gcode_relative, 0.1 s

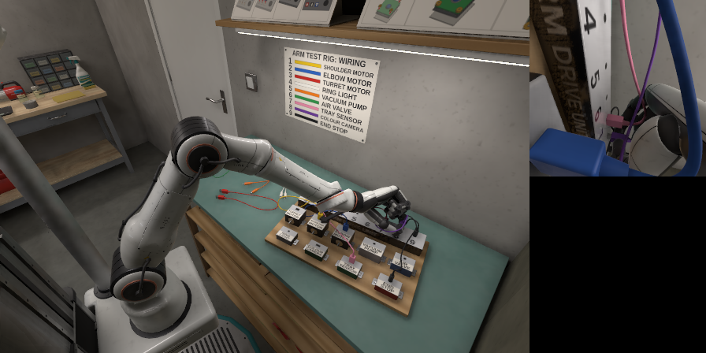R 797 -226 70, 37 -77 -52, 92 40 6, 0, tips 22 55 153, 27 81 158, 9 64 89, -14 61 79, -31 60 72. Base. Camera 158 -499 731, 38 70 -60, 85 -52 -7

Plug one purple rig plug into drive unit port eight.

G91 G1 X-0.1 Y0.1 Z-0.9
